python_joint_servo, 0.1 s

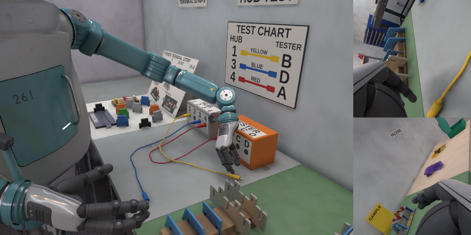R joints -20 7 -2 137 30 -34 69, 408 -141 243, 53 84 -10, 83 -54 -10, 96, tips 15 -12 123, 21 106 124, 4 106 125. L joints 53 43 -62 58 -68 57 60, 547 286 46, 45 -9 -89, 20 98 0, 20, tips 15 -22 124, 15 -71 126, 7 -44 74. Torso joints 412. Base. Camera 609 -445 512, -30 87 -38, 95 32 -2
right.servo_j([-0.347, 0.126, -0.031, 2.388, 0.532, -0.591, 1.201])
right.gripper.move(0.096)
right.move_thumb(0.015, -0.012, 0.123)
right.move_index(0.021, 0.106, 0.124)
right.move_middle(0.004, 0.106, 0.125)
left.servo_j([0.918, 0.748, -1.076, 1.007, -1.182, 0.998, 1.041])
left.gripper.move(0.020)
left.move_thumb(0.015, -0.022, 0.124)
left.move_index(0.015, -0.071, 0.126)
left.move_middle(0.007, -0.044, 0.074)
torso.move(0.412)
base.move(0.000, 0.000, 0.000)

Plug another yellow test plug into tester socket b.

right.servo_j([-0.348, 0.126, -0.032, 2.387, 0.533, -0.590, 1.201])
left.servo_j([0.912, 0.744, -1.076, 1.001, -1.181, 0.994, 1.033])
left.gripper.move(0.015)
left.move_thumb(0.015, -0.026, 0.125)
left.move_index(0.015, -0.065, 0.126)
left.move_middle(0.007, -0.043, 0.074)
